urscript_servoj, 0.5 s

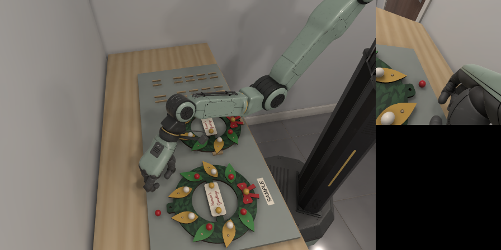R joints -43 32 76 14 -72 -23, 541 527 924, 2 2 -100, 41 91 3, 14, tips 23 33 129, 23 80 131, 8 53 89, -13 48 79. Torso joints 688. Base. Camera 310 901 1636, 23 -65 -72, -95 -30 -3
servoj([-0.7576, 0.5597, 1.3320, 0.2478, -1.2628, -0.3928])
rq_move(224)
set_thumb([0.023, 0.033, 0.129])
set_index([0.023, 0.080, 0.131])
set_middle([0.008, 0.053, 0.089])
set_ring([-0.013, 0.048, 0.079])
set_torso([0.688])
set_base([0.000, 0.000, 0.0000])

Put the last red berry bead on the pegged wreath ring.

servoj([-0.7807, 0.8067, 0.8597, 0.4608, -1.1719, -0.8027])
set_thumb([0.023, 0.032, 0.130])
set_ring([-0.013, 0.049, 0.080])
set_base([0.000, 0.000, 0.0001])
